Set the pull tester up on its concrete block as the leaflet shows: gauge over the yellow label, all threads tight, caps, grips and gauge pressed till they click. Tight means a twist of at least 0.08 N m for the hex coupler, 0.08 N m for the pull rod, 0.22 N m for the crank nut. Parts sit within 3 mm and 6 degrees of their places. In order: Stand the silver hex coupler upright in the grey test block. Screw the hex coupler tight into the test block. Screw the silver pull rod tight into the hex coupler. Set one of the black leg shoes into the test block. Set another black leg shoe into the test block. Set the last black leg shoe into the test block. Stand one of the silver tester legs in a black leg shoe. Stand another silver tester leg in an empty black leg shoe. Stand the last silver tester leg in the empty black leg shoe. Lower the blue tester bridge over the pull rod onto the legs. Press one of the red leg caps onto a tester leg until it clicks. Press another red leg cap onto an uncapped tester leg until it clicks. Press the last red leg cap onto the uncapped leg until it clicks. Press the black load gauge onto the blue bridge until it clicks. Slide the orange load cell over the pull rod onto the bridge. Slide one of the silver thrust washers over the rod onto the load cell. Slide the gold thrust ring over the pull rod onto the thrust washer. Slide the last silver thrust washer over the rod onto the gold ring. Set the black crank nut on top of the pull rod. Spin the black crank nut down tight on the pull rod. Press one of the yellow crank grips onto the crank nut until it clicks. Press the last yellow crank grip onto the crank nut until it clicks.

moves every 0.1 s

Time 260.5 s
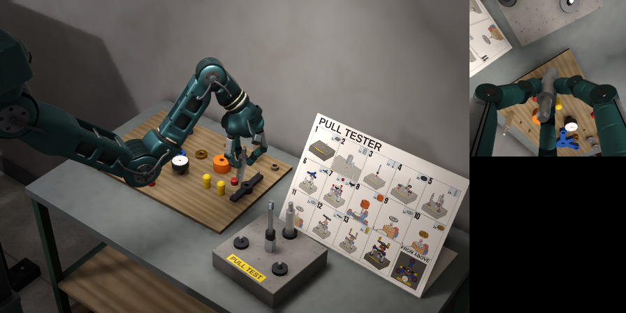C537 R501758587500600500401500516016t500484651i514508651m487508652e441745568

hold
R500499500
hold
hold
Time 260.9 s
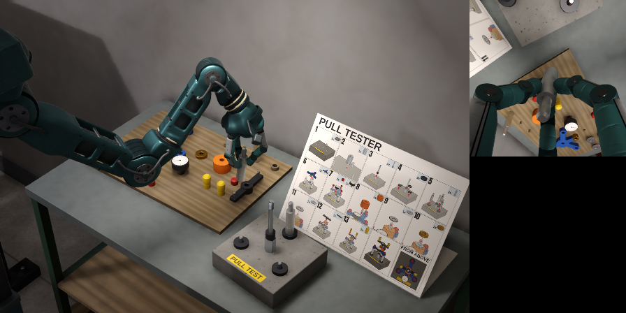C537 R501758587500600500401500516016t500484651i514508651m487508652e441745568

R500502491500503500500
R500506481500506500500
R501511468500511500500
R501515458500514500500
